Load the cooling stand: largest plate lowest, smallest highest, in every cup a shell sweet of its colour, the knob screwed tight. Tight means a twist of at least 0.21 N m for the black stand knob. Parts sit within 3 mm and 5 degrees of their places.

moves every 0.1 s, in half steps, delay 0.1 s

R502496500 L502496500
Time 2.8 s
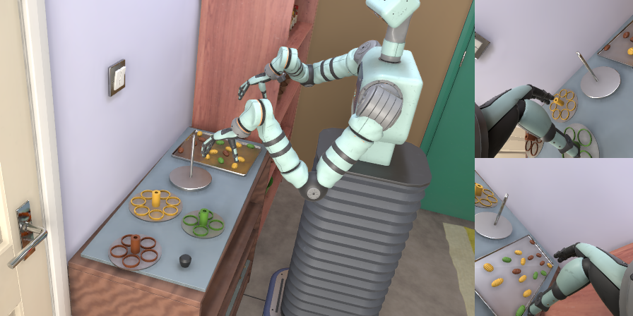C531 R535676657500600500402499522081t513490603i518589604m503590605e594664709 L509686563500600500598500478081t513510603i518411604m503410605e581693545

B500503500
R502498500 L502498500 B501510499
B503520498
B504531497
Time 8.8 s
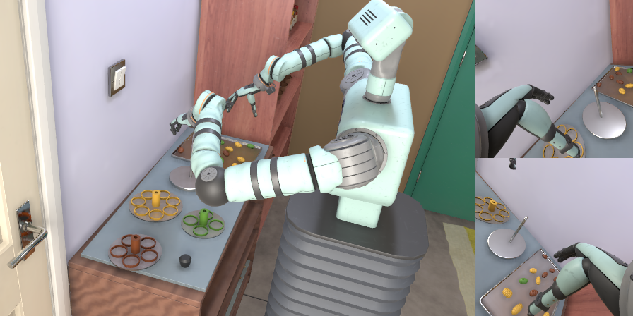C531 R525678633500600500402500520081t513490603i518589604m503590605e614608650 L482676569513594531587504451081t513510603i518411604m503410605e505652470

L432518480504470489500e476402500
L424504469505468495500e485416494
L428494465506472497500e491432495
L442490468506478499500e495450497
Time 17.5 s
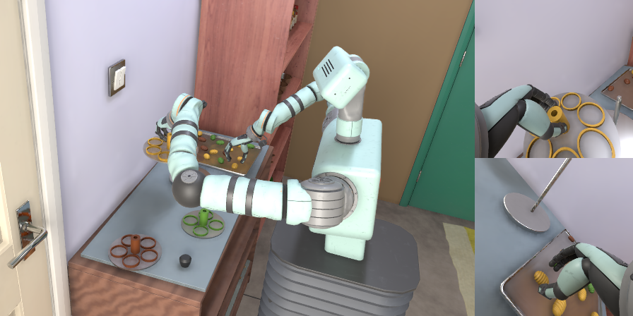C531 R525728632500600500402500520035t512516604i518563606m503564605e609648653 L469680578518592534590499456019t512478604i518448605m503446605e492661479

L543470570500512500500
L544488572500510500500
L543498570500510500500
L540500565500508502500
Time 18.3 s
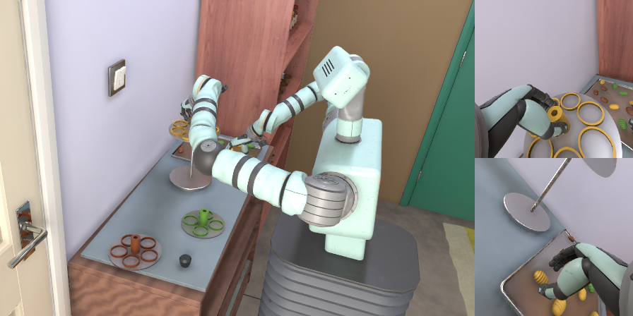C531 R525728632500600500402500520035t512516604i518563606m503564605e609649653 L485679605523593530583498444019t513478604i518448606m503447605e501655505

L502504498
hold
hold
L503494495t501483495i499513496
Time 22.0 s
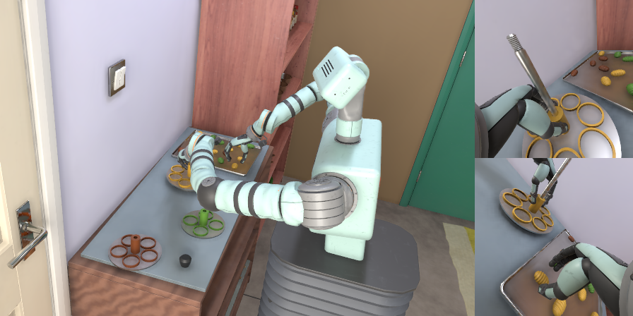C531 R525728632500600500402500520035t512516604i518563606m503564605e609648653 L485725605524591533583498444019t513479605i518448606m504447605e506681503

hold
R500510498t500506500i500494500m500495500 L504500497t501491498i500506498m500502499
R500522498 Lt499500500i500501500m500501500
R500522500500498500500i500494500m500495500 Lt500501500i500499500m500499500
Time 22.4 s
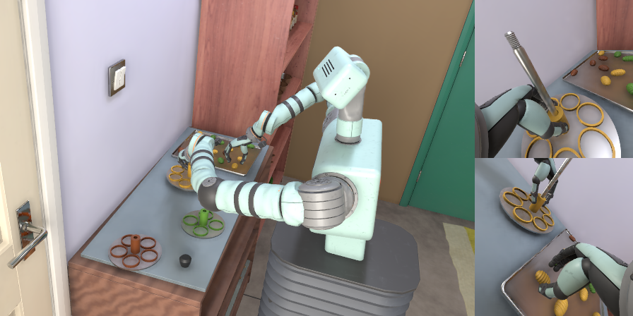C531 R525730632500600500402500520031t512518604i518561606m504562605e608650653 L485725605524591533583499444019t513479605i518448606m504447605e506681503

R502516500t500504500i500494500m500494500 L502498498t500502500i500499500m500498500
R502508498t500504500i500494500m500495500 Lt500502500i500498500m500497500
Rt500504500i500494500m500494500 L501494496t500502500i500497500m500497500
Rt500504500i500494500m500494500 L498482490t500507499i500489499m500491500
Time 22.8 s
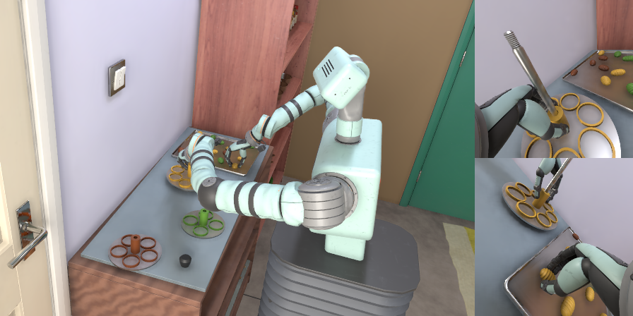C531 R525734632500600500402500519019t512523605i518554606m504555606e608653654 L485725605524591533583498444024t513482605i518446606m504445605e506681504

Rt500499500i500499500m500494500 L494468485t500509499i500486499m500488500
R502492498t501504499i500496499m500499499 L488456476500498500500t500507500i500489500
R502484498t501509498i500494498m500499499 L484450462t500503500
R502470498i500495498 L481454440500494500500
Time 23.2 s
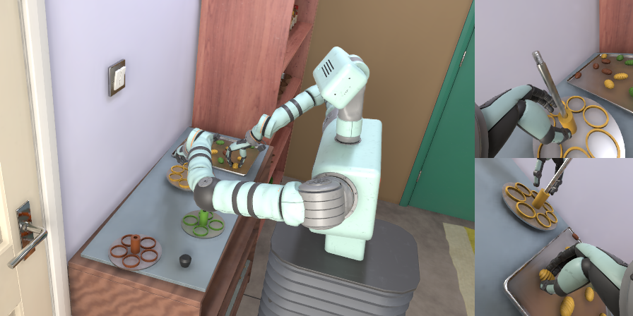C531 R525733632500600500402500519017t513522605i518552606m503552606e608653654 L483718601524591533583498445044t513490604i518433605m504433605e504679500

R502460498t500510498i499494498m500498499 L476464421500490500500e467490430
R501470496m500497499 L473480405498486500500e469496418
Rt501508498 L472492395498484500500e476504411
R502496498 L471498393498484500500e484506407
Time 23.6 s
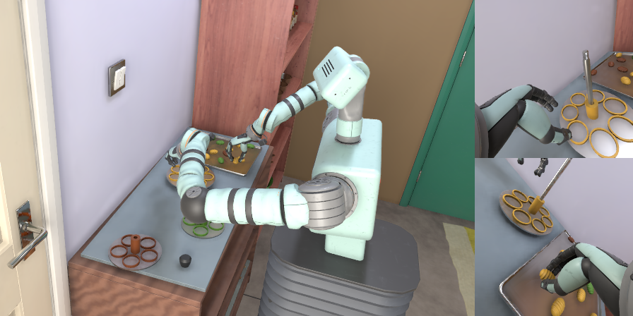C531 R525727632500600500402500519016t512524605i517551606m503553606e609648653 L477713584520592535588499452045t513490604i518432606m504432605e497677485

L471500391498484500500
L473500391498484500500
L473500391498484500500
R502496498 L471498391498484500500
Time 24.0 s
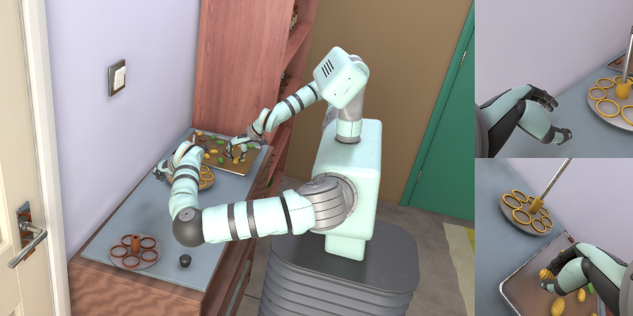C531 R525727632500600500402500519016t513524605i517551606m503553606e609648653 L469713558514592536594499465045t513490604i518432606m504432605e494679459

L471498391498484500500
L471500391498482500500
L473500391496482501500
L471498391496484501500
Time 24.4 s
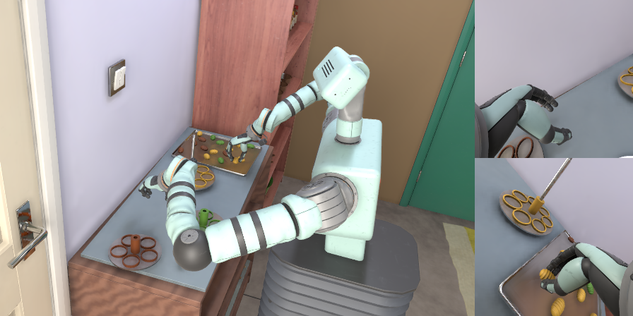C531 R525727632500600500402500519016t513524605i517551606m503553606e609648653 L464713537510592537597500476045t513490604i518432606m504432605e497678444

L471500393498484500500e528474423
L474502395498484500500
L474506399498484500500
L480516420498488500500
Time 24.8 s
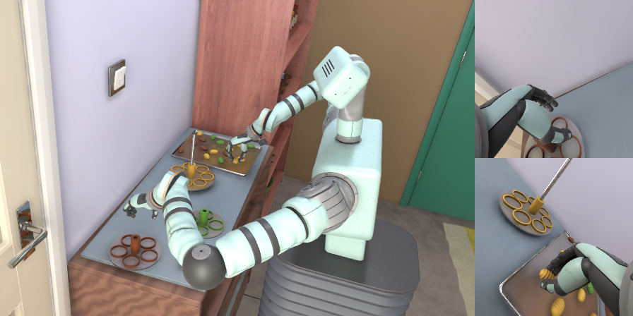C531 R525727632500600500402500519016t513524605i517551606m503553606e609648653 L457714514505593536599500488045t513490604i518432606m504432605e503673427

L486526448498492500500
L492526473
L498518490500498500500
hold
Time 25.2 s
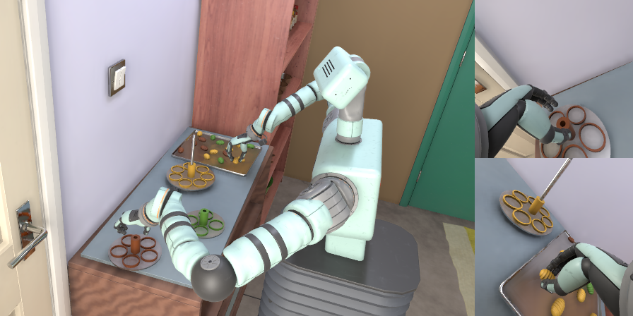C531 R525727632500600500402500519016t513524605i517551606m503553606e609648653 L454719504503593536600500493045t513490604i518432606m504432605e508672419

L502500500
hold
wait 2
Rt500508498
hold
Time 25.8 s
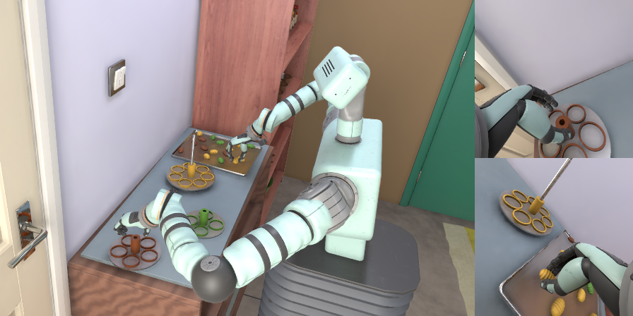C531 R525727632500600500402500519016t513524605i517551606m503553606e609648653 L454720504503593536600500493045t513490604i518432606m504432605e509673419

L502498502
hold
hold
hold
R494490487
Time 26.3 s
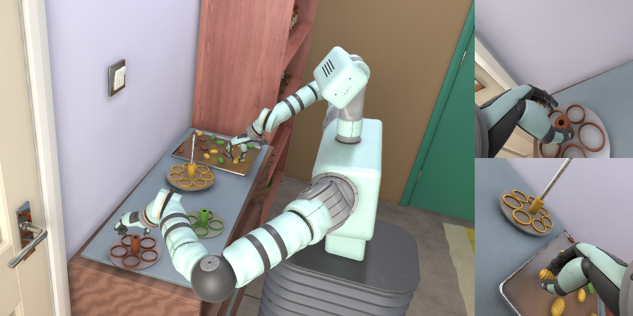C531 R525727632500600500402500519016t512524605i517551606m503553606e609648653 L454720505503593536600500493045t513490604i518432606m504432605e508673420

R486482472500502500500
R469482446500504500500
R456486424500504500500
R448488413500504500500
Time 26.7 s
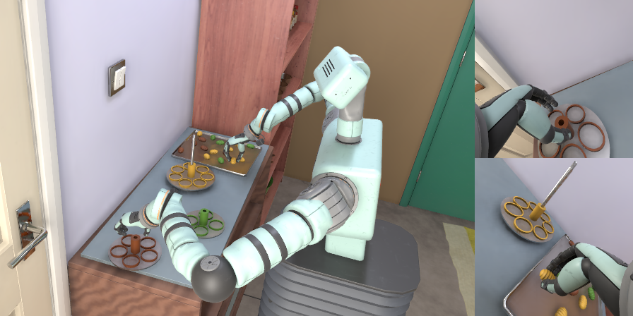C531 R520725624500600500402500521016t512524605i517551606m503553606e602657654 L454720505503593536600500493045t513490604i518432606m504432605e508673420

R445488407500504500500
R443490406500506500500
R441490410
R437492419502504502500
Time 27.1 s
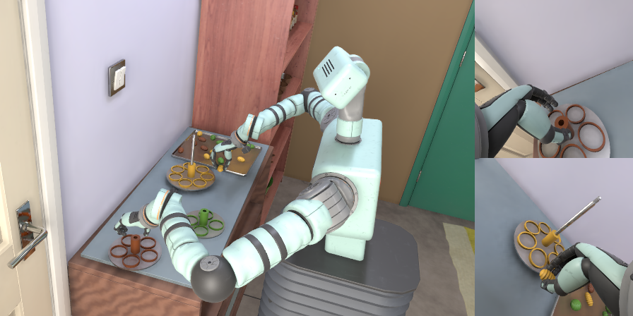C531 R509723606500600500403501525016t512524605i517551606m503553606e586670651 L454720505503593536600500493045t513490604i518432606m504432605e508673420

R429492432500506502500
R418496454500506500500 L502496500
R415504475500504500500
R432518490500504502500
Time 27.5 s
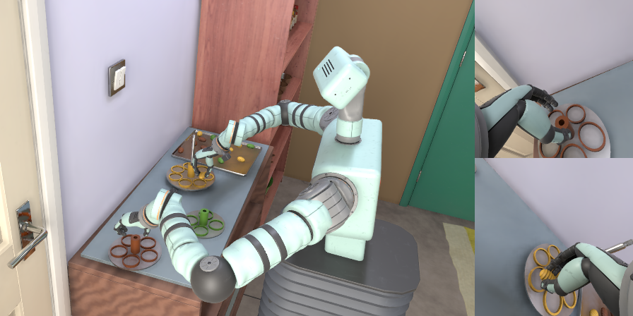C531 R492722592501600500404501528016t512524605i517551606m503553606e565679641 L454720505503593536600500493045t513490604i518432606m504432605e508673420

R456532501
R480530503
R497520505
hold
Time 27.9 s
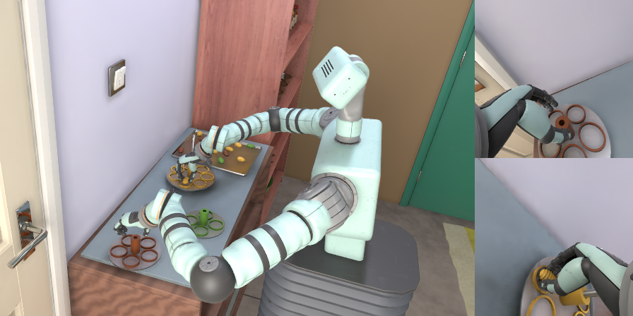C531 R481728590501600501405500530016t512524605i517551606m503553606e558683635 L454720505503593536600500493045t513490604i518432606m504432605e508673419

R502500502
hold
hold
hold
hold
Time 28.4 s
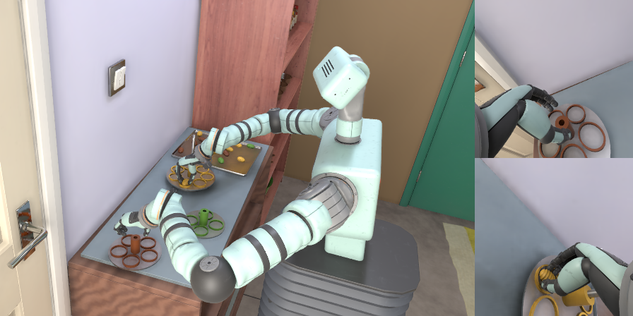C531 R481729590500600501405500530016t512524605i517551606m503553606e558684635 L454720505503593536600500493045t513490604i518432606m504432605e508673419

R503496504
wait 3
Rt500504499i500497499m500498499
Rt500499500i500499500m500499500
Ri500501500m500501500
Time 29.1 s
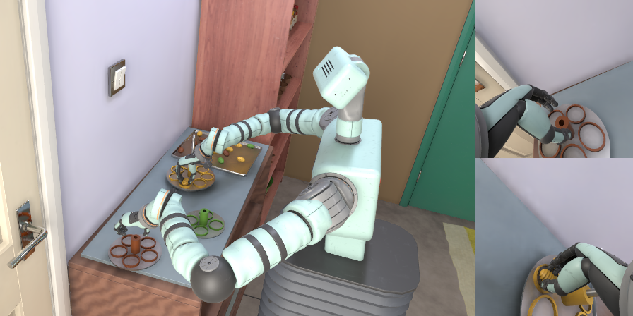C531 R481729591500600501405500530016t512523605i517551606m503553606e559684635 L454720505503593536600500493045t513490604i518432606m504432605e508673419

Rt500499500i500502500m500502500
Rt500499500i500503500m500503500
Ri500502500
Ri500502500
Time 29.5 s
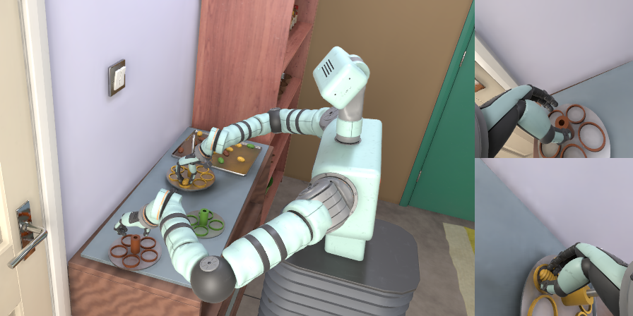C531 R481729591500600501405500530020t512521605i517554606m503555606e559684635 L454720505503593536600500493045t513490604i518432606m504432605e508673419

hold
R502496500m500501500
R502490500
R502482500
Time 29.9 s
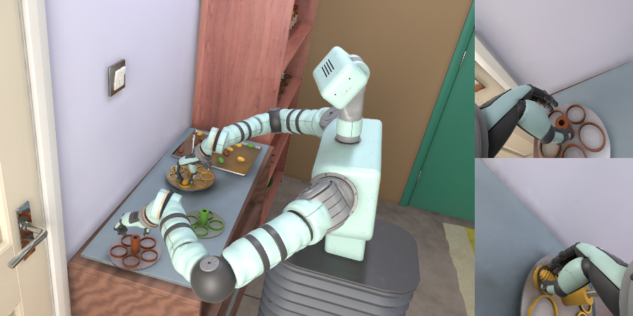C531 R481729591500600501405500530022t512521605i517555606m503556606e559684635 L454720505503593536600500493045t513490604i518432606m504432605e508673419

R502474502t501501500
R502470500t501502500
R502472500
R502480500m500499500
